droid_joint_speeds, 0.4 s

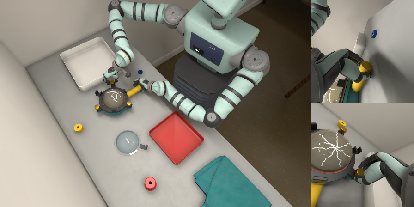R joints 71 79 -67 123 81 -104 134, 502 -314 90, 0 0 -100, 80 -60 0, 22, tips 13 22 104, 18 56 105, 3 57 105. L joints 72 16 -77 94 43 -33 12, 405 -215 20, 36 -38 -85, 17 92 -34, 25, tips 12 -19 104, 17 -57 105, 2 -57 105. Torso joints 197. Base. Camera 810 274 979, -36 -32 -88, -67 74 1

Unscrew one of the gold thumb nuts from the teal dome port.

[-0.21, 0.21, 0.16, 0.06, -0.34, 0.76, -1.00, 0.94, 0.001, 0.019, -0.006, 0.000, -0.013, -0.005, 0.003, -0.013, -0.004, 0.00, 0.00, 0.00, 0.00, 0.00, 0.00, 0.00, 0.87, 0.000, 0.000, 0.000, 0.000, 0.000, 0.000, 0.000, 0.000, 0.000, 0.000, 0.000, 0.000, 0.000]
